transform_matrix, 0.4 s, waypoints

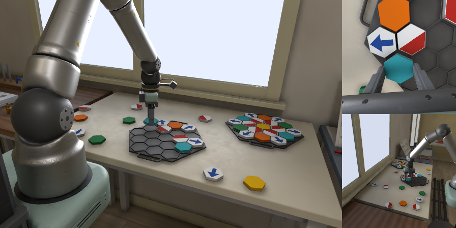R 510 -20 890, 0 0 -100, -87 -50 0, 53. Base. Camera -302 -412 1295, 86 33 -39, 37 -93 3
matrix: 0.502 -0.865 0.000 0.510 -0.865 -0.502 -0.001 -0.020 0.001 0.000 -1.000 0.890; gripper: 0.053
base: 0.000 0.000 0.000

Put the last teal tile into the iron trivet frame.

matrix: 0.499 -0.867 -0.001 0.510 -0.867 -0.499 -0.003 -0.019 0.002 0.003 -1.000 0.877; gripper: 0.045
